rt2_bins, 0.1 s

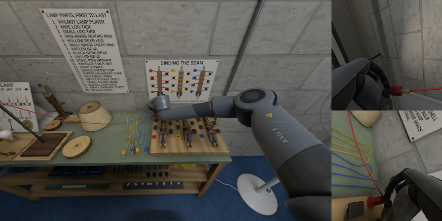R 704 65 804, 39 -20 -90, 66 75 12, 0, tips 17 39 106, 24 51 106, 6 44 69, -13 41 62. L 293 725 1566, 48 87 -12, -64 25 -73, 0, tips 18 -38 107, 24 -52 109, 6 -44 69, -13 -41 61. Base. Head 0 40. Camera 131 0 1287, 77 0 -64, 0 -100 0

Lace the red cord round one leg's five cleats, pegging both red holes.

0 129 128 127 128 128 128 255 128 128 128 128 128 128 128 128 128 128 128 128 128 128 128 128 128 128 254 128 128 128 128 128 128 128 128 128 128 128 128 128 128 128 128 128
